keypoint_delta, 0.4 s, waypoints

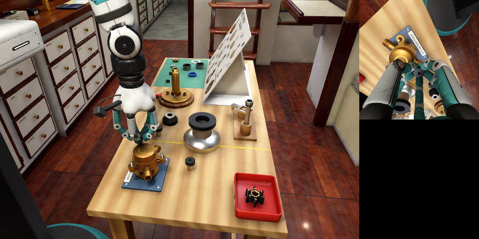R -117 426 569, 0 100 0, 8 0 100, 21, tips 0 -18 146, 18 -6 146, 12 14 147, -10 15 146, -18 -6 146. Base. Camera 529, -1 56 83, 100 2 0

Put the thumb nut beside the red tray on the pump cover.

R500501501482500524518500473t500510495i491504495m491487491r506490494l512503493 B500500500
